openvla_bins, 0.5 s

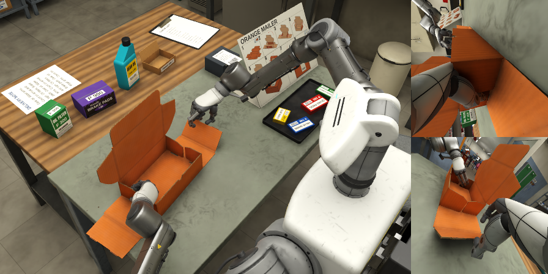R -19 -43 1441, -23 75 62, -85 16 -50, 26, tips 15 22 121, 17 81 123, 7 47 81, -11 43 71. L -235 199 1269, -64 14 76, -54 62 -57, 0, tips 17 -42 133, 25 -55 136, 5 -54 134, -11 -54 131. Base. Camera 1087, -1 -69 -73

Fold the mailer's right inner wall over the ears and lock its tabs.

107 133 85 117 114 143 45 127 125 130 128 128 128 128 128 128 128 128 128 128 128 128 128 128 128 0 128 128 128 128 128 128 128 128 128 128 128 128 128 128 128
